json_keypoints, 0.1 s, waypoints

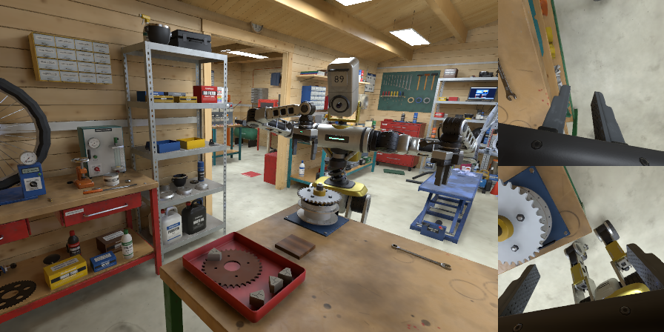R 310 -88 249, 1 0 -100, -38 -92 -1, 110. L 245 441 212, 0 0 -100, -86 51 0, 28. Base. Camera 1425 363 500, -80 -54 -26, -57 82 3
{"right": {"points": [308.9, -88.7, 369.4, 335.1, -28.1, 250.0, 285.4, -148.3, 248.9]}, "left": {"points": [244.9, 441.0, 332.2, 224.5, 452.7, 212.1, 265.9, 428.5, 212.2]}, "base": [0.0, 0.0, 0.000]}

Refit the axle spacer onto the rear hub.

{"right": {"points": [284.1, -118.7, 381.4, 303.9, -56.3, 261.7, 263.8, -180.0, 261.2]}, "left": {"points": [246.3, 441.4, 332.2, 224.8, 452.9, 212.3, 266.5, 429.2, 212.2]}}
